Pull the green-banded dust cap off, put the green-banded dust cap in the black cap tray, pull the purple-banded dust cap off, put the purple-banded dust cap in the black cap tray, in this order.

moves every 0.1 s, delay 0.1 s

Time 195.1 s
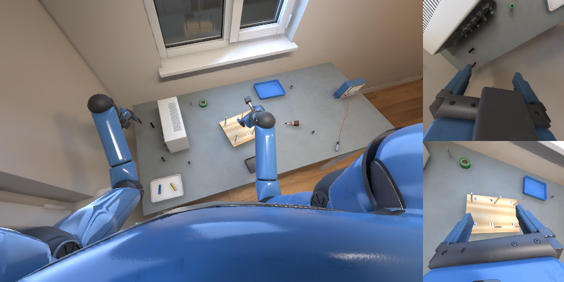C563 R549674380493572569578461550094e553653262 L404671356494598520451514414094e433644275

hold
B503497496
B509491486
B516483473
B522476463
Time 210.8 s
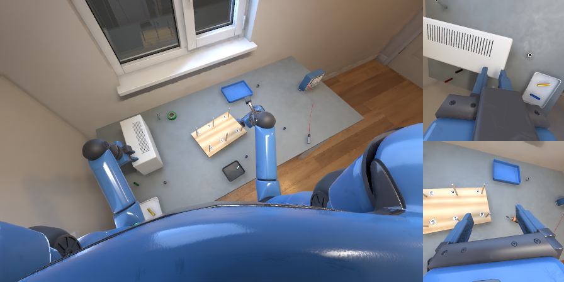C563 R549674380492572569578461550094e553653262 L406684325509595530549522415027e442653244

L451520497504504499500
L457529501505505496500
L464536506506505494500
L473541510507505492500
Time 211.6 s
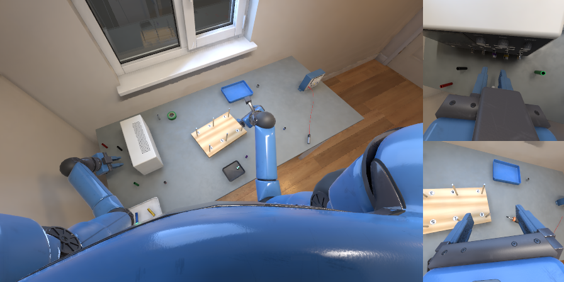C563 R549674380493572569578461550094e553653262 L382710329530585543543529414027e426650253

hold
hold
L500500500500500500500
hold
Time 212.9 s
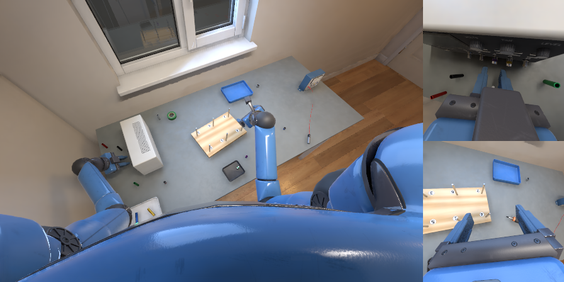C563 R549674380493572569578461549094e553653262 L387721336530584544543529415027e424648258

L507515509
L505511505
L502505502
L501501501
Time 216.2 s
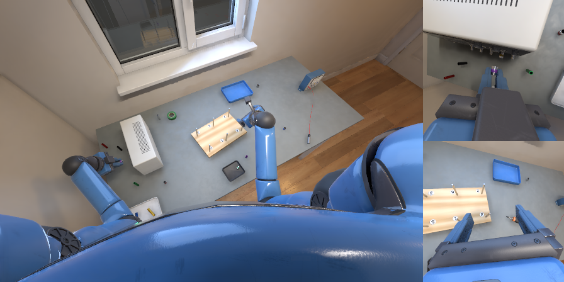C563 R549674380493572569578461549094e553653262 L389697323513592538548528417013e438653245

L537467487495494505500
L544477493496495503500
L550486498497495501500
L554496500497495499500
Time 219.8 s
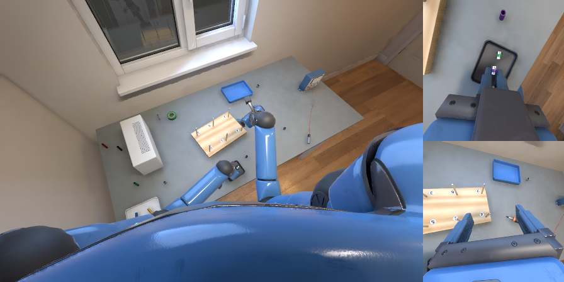C563 R549674380493572569578461549094e553653262 L532729321526593526570500429013e463651252

L502511501500500500514
hold
L500500500
hold
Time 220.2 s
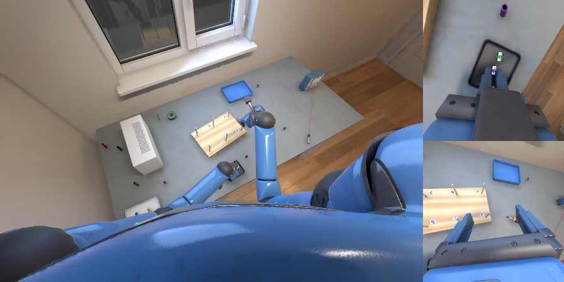C563 R549674380493572569578461549094e553653262 L533732322526593526570500429020e464651253

hold
hold
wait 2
L499493499
L498485498500500500528
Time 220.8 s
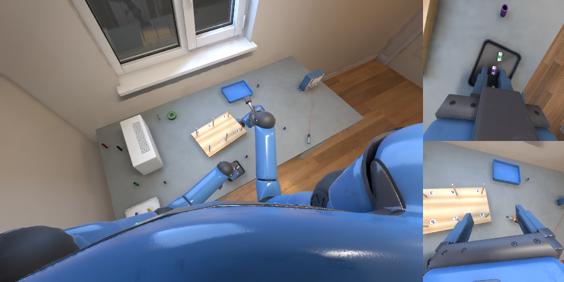C563 R549674380493572569578461549094e553653262 L532732322526593526570500429027e463651253

L496474496
L495465495
L495460494
L495461495
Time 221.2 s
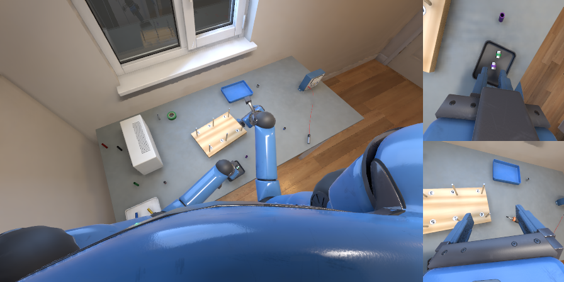C563 R549674380493572569578461550094e553653262 L531719320527593526571500429040e459652248

L496471496
L498482498
L499491499
hold
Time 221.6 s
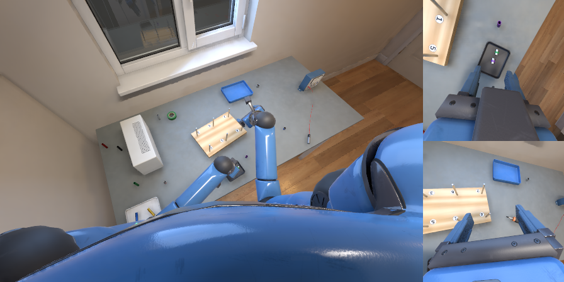C563 R549674380493572569578461549094e553653262 L529708319526593526571500429055e457653247

hold
hold
hold
hold
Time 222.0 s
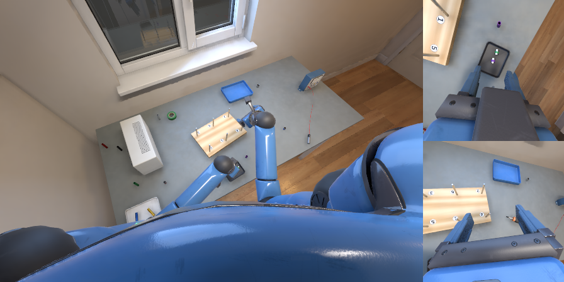C563 R549674380493572569578461549094e553653262 L529708319526593526571500429055e457653247

hold
hold
hold
hold
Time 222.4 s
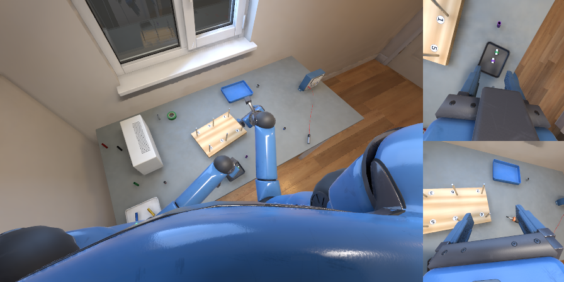C563 R549674380493572569578461549094e553653262 L529708319526593526571500429055e457653247

done
